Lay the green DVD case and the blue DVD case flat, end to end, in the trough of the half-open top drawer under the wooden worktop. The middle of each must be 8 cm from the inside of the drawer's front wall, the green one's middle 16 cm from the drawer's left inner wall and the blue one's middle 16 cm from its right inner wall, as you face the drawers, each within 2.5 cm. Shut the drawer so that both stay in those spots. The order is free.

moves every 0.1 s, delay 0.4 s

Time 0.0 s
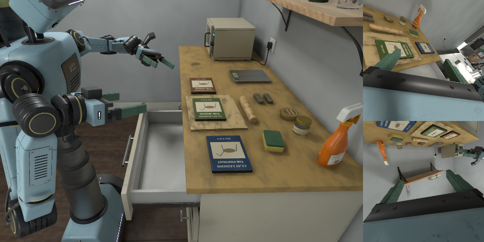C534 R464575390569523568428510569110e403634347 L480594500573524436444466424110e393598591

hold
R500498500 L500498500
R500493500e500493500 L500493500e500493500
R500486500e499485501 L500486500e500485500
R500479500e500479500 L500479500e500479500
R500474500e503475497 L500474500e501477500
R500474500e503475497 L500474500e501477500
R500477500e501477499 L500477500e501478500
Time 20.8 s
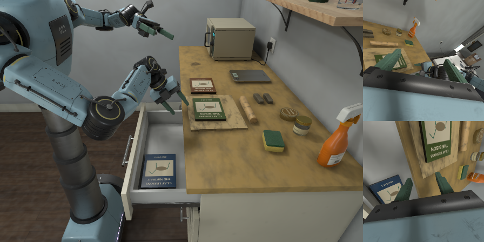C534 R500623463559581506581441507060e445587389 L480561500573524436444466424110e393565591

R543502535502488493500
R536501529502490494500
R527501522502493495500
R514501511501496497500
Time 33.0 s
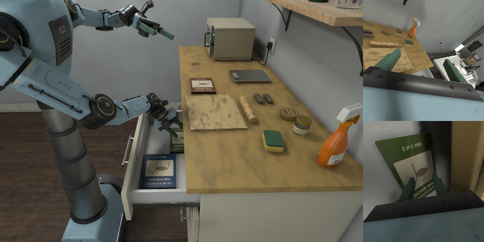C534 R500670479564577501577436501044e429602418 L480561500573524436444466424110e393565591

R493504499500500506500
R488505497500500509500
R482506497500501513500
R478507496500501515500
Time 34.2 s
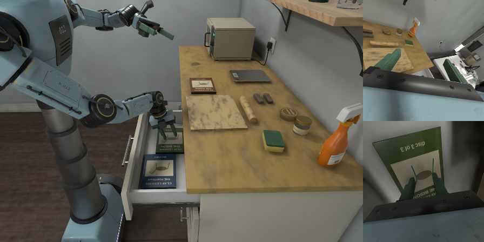C534 R485674478530595500595470501044e429601418 L480561500573524436444466424110e393565591

R495499498
R498495498
R500494499
hold
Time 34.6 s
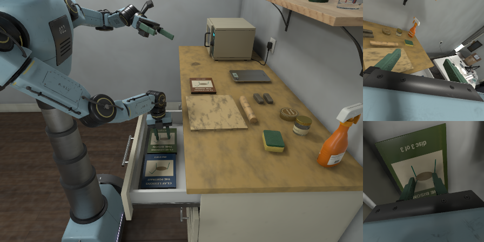C534 R477676478511599501599489501044e429601419 L480561500573524436444466424110e393565591

hold
R500500501
R500497500500499500497
R500481499500499499500
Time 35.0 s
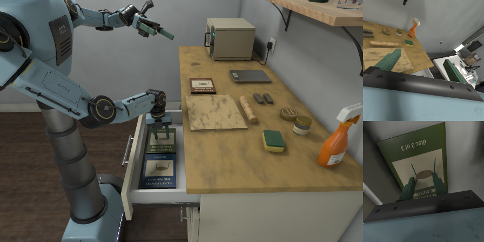C534 R476674477510600500600490501044e429602418 L480561500573524436444466424110e393565591

R501464496500498497500e508499480
R501452494500497495500
R499447493500497494495
R491449489502497493500
R482457484504497492500
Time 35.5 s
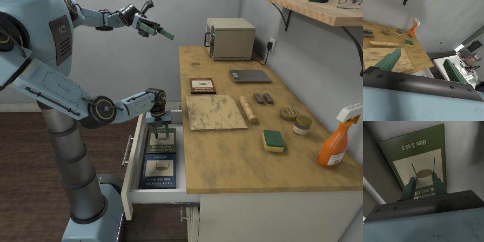C534 R476671477510599501599490501041e430602416 L480561500573524436444466424110e393565591

R469475478507497490500
R459491475509497489500
R454501473510497489500
R454504474511497489500
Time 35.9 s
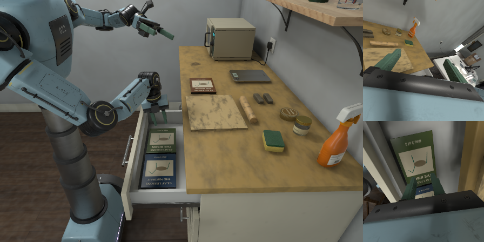C534 R475649474519598503598480506036e433602405 L480562500573524436444466424110e393565591

R453505474511497489500
R455506475510498489500
R462516479510498489500
R471528484509497490500
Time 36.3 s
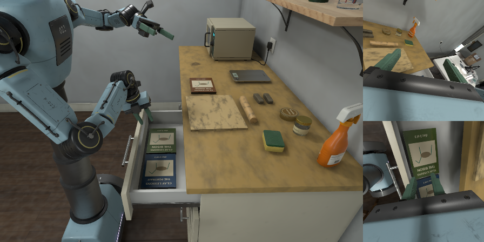C534 R459643464534593516593465507036e424608384 L480561500573524436444466424110e393565591

R483537491507497492500
R494542497506498494500
R500538500504499496500
R501531500503499497500e494502501
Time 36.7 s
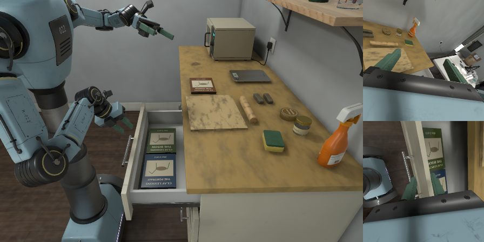C534 R440647453548582531586449503036e406610363 L480561500573524436444466424110e393565591

R501518501502499498500
hold
hold
hold
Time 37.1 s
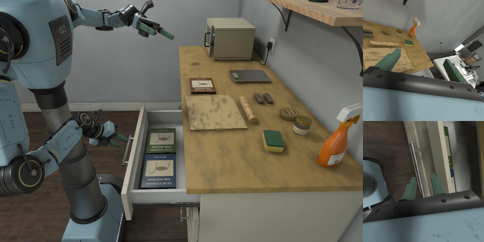C534 R436663451554574540580441501036e395610356 L480562500573524436444466424110e393565591

hold
hold
R501499500
hold
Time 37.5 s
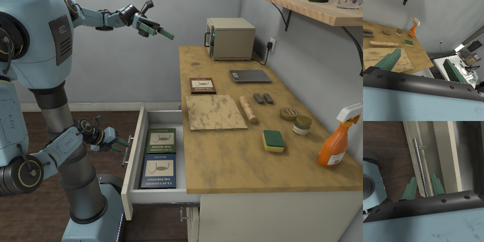C534 R436668451555572541579439500036e395611357 L480561500573524436444466424110e393565591

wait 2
R505507504
R510513508
R511515509
R509512507
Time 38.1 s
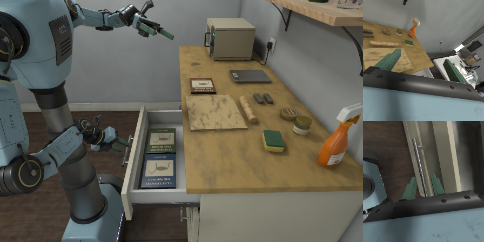C534 R437668451555572541579439501036e395611357 L480561500573524436444466424110e393565591

R505507504
hold
R500500500
R500500500500500500464
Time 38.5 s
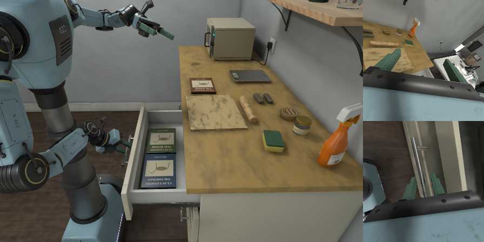C534 R440673454555572541579439501036e396612360 L480562500573524436444466424110e393565591

R500500500
hold
hold
hold
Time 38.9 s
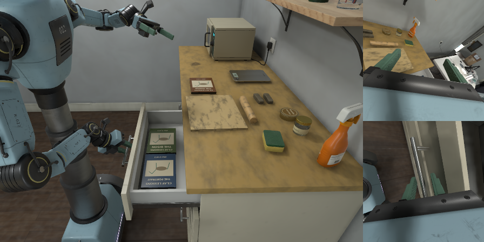C534 R441674454555572541579439500035e397613362 L480561500573524436444466424110e393565591

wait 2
R503498500
R504498500
R509498500500501498500
R515498500
R525498501500501496500
R533498501500501494500
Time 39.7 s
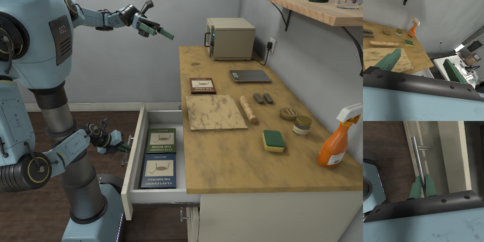C534 R441674454555573541580440501012e397613362 L480561500573524436444466424110e393565591

R541498501500501493500
R546498501500501492500
R549498501500501492500e519498510
R550499501500501492500e520497512
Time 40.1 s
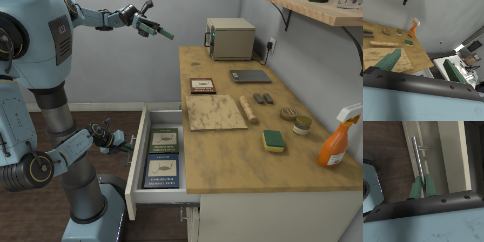C534 R444674454555572541579439501012e399613363 L479561500573524436444466424110e393565591

R550499501500501492500e519498514
R548499501500501492500
R545499501500500493500
R541499501500500494500
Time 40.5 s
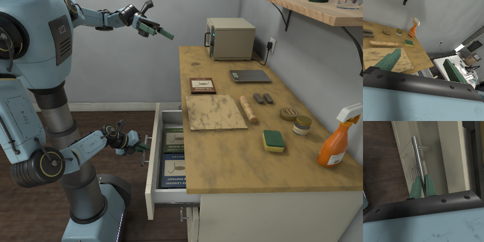C534 R463674455562566541572431501012e406612366 L480561500573524436444466424110e393565591

R533499501500501495500
R525499501500500495500
R517500501
R512500501500500498500
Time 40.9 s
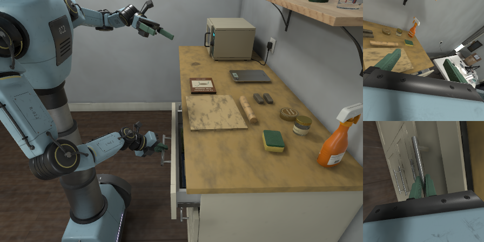C534 R484673455569559542565424501012e414611372 L480561500573524436444466424110e393565591

R510500501
R511500501
R511500501500500499500
R509500501
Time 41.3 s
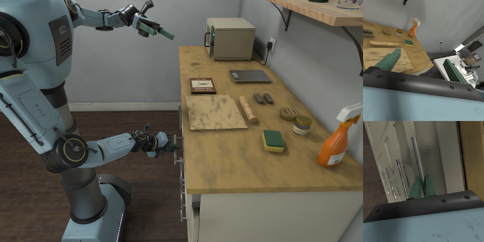C534 R495673456573555542560420501012e418611378 L480561500573524436444466424110e393565591

R502500501
R503500500500500500500
hold
hold
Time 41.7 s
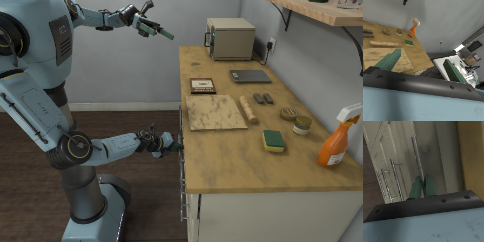C534 R501673456574553542558419501012e420610381 L480562500573524436444466424110e393565591

hold
hold
R502500500500500500524
R501498499500500500528
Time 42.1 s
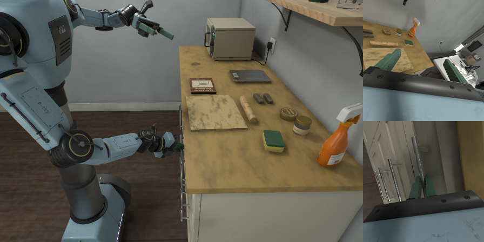C534 R502673456574553542558419501012e420610381 L479561500573524436444466424110e393565591

R494495496
R485490492500500500519
R479485490
R475482492500500501521e495494473
R472478497500500503500
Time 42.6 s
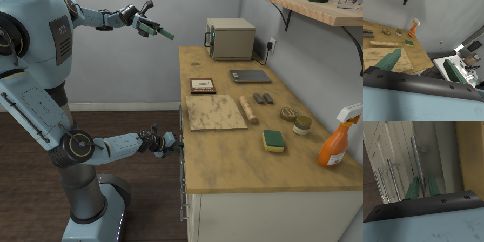C534 R503673456574553542558419500031e420610381 L480562500573524436444466424110e393565591

R471474503500501505527
R470474506500500506500
R472476507500500506515
R479481505500500505500
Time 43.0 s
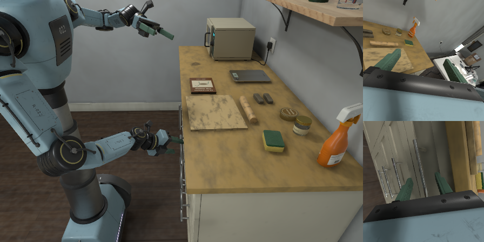C534 R494667452573554542559419501064e418608371 L480561500573524436444466424110e393565591

R486487504500500503500
R493493502
hold
hold
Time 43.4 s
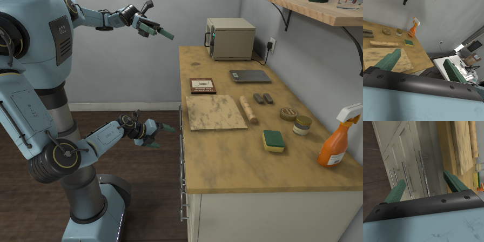C534 R481656454569560541565424500100e418605364 L480561500573524436444466424110e393565591

hold
hold
hold
hold
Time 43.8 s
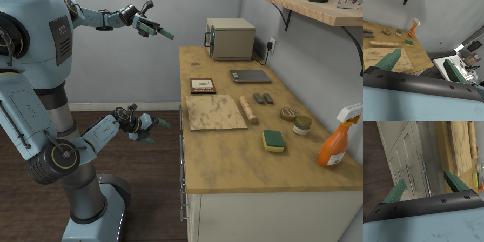C534 R477652455567561541567426500100e418605363 L480561500573524436444466424110e393565591

hold
hold
hold
hold
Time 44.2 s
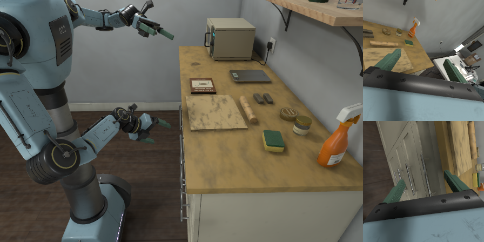C534 R477652455567561541567426500100e418605363 L480561500573524436444466424110e393565591

hold
hold
hold
hold
